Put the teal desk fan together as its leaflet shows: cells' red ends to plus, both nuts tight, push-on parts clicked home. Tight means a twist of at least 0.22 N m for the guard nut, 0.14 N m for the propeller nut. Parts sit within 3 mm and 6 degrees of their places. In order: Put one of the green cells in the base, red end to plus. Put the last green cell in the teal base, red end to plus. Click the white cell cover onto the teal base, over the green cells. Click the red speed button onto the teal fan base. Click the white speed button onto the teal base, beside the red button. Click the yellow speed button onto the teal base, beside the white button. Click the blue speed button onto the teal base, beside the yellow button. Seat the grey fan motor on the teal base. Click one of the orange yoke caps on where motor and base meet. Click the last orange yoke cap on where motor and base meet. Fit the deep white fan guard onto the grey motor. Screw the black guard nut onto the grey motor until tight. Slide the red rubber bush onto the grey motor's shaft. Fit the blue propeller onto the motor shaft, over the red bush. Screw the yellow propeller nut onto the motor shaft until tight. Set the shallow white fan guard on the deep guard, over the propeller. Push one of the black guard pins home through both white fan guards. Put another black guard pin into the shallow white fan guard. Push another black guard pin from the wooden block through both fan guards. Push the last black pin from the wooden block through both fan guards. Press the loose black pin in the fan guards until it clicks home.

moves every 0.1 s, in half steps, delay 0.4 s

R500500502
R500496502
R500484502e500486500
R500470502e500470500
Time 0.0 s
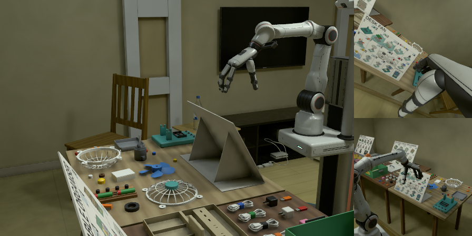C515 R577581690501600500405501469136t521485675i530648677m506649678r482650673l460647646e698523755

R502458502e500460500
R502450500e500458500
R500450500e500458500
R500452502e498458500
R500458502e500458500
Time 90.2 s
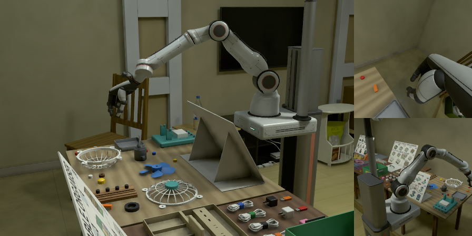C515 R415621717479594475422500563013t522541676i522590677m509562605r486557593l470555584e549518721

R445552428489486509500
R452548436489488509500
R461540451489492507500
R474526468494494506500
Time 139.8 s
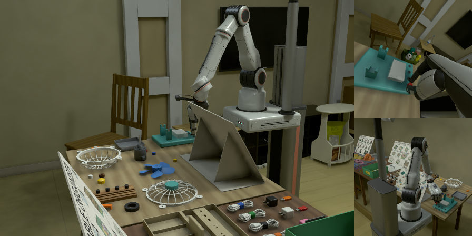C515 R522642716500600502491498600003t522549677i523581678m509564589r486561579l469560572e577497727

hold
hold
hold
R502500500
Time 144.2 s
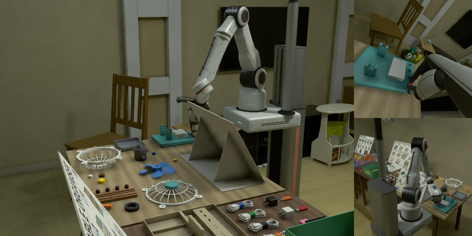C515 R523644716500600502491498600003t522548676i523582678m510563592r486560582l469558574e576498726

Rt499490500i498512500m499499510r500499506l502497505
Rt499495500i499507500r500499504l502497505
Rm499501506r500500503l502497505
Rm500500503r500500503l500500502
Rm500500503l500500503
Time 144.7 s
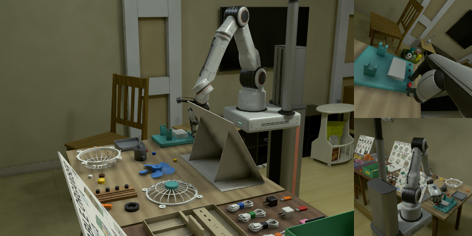C515 R523644716500600502491498600017t522538677i522593678m510561595r486560584l468558576e575498726

Rm500500503r500500503
Rm500501503r500500503l501500502
Rr500499502l500501502
Rr500499502
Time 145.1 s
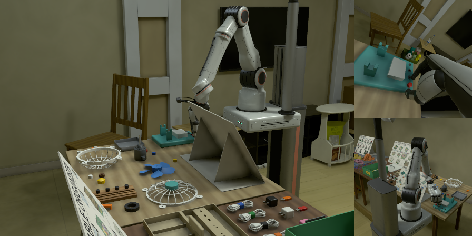C515 R523644716500600502491498600022t521536676i521597678m509561602r486559589l470555581e575498726

hold
Rr500499501
R500498502
R500488502
R498478502500498500500
R488470495500492500500
R473466486500484500500
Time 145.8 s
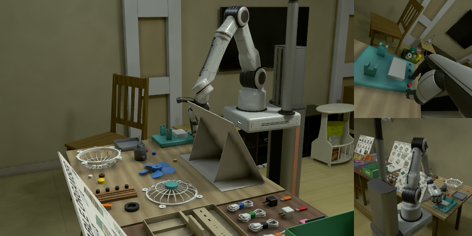C515 R523644716500600502491498600022t521536676i521597678m509562605r486558593l469555584e575498726

R452454474500474500500
R432444465500464502500
R423436460500460502500
R419432458500456502500
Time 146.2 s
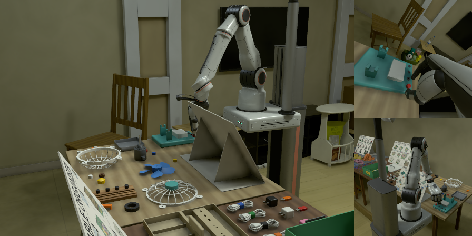C515 R521639715500600502487498599022t521536676i521597678m509562605r486557593l469555584e578496728

R415434458500454502500
R413440456500452502500
R409450453500452502500
R403462451500448502500
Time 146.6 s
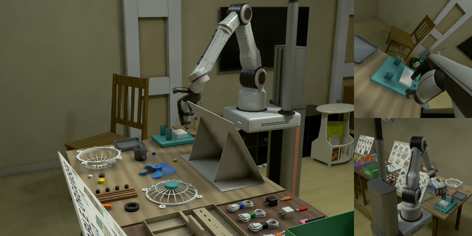C515 R508629708500600502465498594022t521536676i521597678m509562605r486557593l469555584e580495731

R399476449500446502500
R399486449498446504500
R400492447498446504500
R398496447498444504500
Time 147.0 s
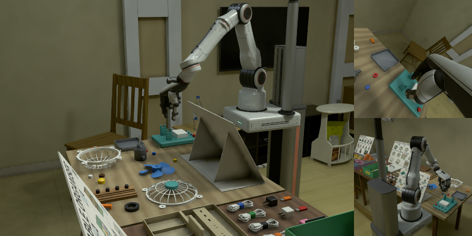C515 R489616698500600502434499575022t521536676i521597678m509562605r486557593l469555584e580495732

R400502447496444502500
R399506449496446502500
R401514451496448504500
R409520453496450504500
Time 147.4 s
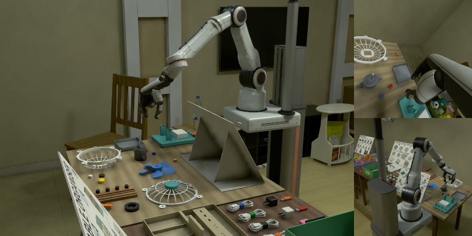C515 R467613686500600502410499543022t521536676i521597678m509562605r486557593l469555584e572498730

R415528458496456504500
R421534462494460504500
R424540464494460504500
R428542465496462504500
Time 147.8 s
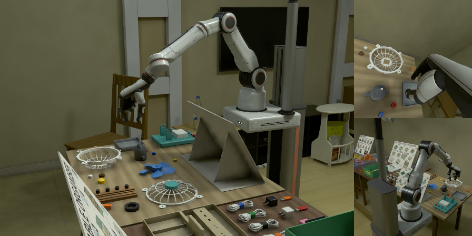C515 R442615673501600502400501498022t521536676i521597678m509562605r486557593l469555584e555509725

R428544463496462504500
R434540467496466502500
R442536472494472502500
R454530475494476504500
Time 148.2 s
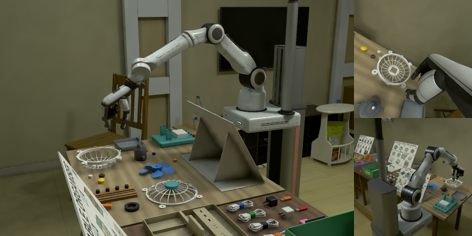C515 R427622665501600502404501470022t521536676i521597678m509562605r486557593l469555584e544520723

R465524481496482504500
R477514488496488502500
R490508495
hold
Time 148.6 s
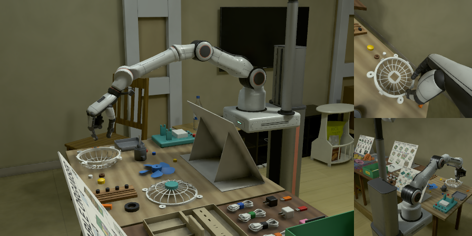C515 R413630658501600502415501447022t521536676i521597678m509562605r486557593l469555584e530541720

hold
hold
hold
hold
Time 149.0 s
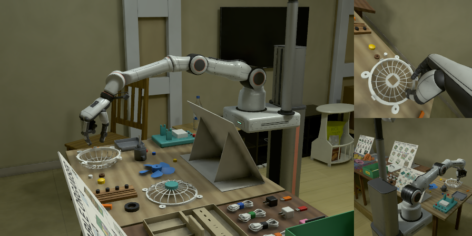C515 R407634655500600501421500438022t521536676i521597678m509562605r486557593l469555584e525555720

hold
hold
hold
R504496500
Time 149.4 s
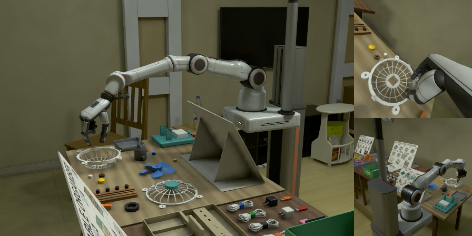C515 R407635655499600500421499439022t521536676i521597678m509562605r486557593l469555584e525554720

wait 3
R502488502
R502478502
R502472502
R504476504
R504486502
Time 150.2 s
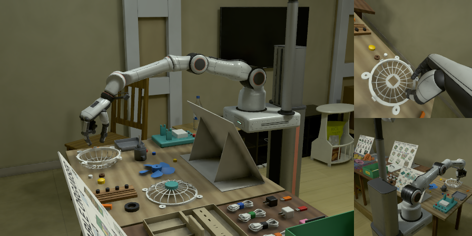C515 R407634655499600500421499439022t521536676i521597678m509562605r486557593l469555584e525554720

hold
R502498502
hold
B500501500
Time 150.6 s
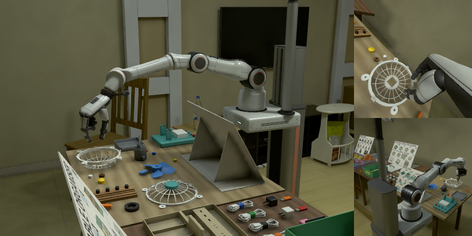C515 R407629655499600500421499439022t521536676i521597678m509562605r486557593l469555584e525552720

B499508500
B498522500
B498537500
B497549501
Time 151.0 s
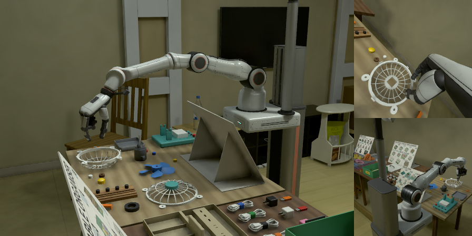C515 R407629655499600500421499439022t521536676i521597678m509562605r486557593l469555584e525552720

B496555501
B496556501
B496552501
B497544500
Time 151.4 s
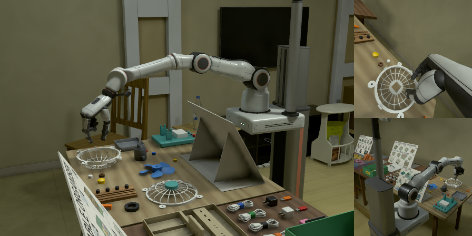C515 R411629644500600499421499439022t521536676i521597678m509562605r486557593l469555584e529552712

B498531500
B499515500
hold
hold
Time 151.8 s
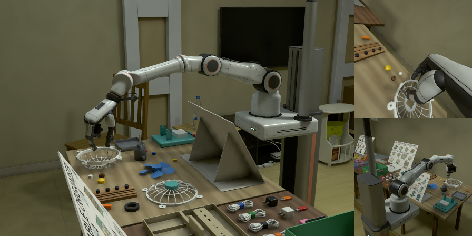C515 R421629621499600500421499438022t521536676i521597678m509562605r486557593l469555584e538552690

hold
hold
hold
hold
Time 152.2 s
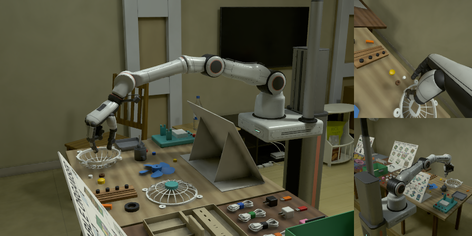C515 R423629617499600500421499439022t521536676i521597678m509562605r486557593l469555584e541552682

R500500500504496502500t500501500i500498500
R498502494508490507500t500503499i500496499
R497506486513482513500t501510498i501490498m500500497r500500497l501500498
R493508481519472519500t500503500i500497500m499500500r499500500l501500500
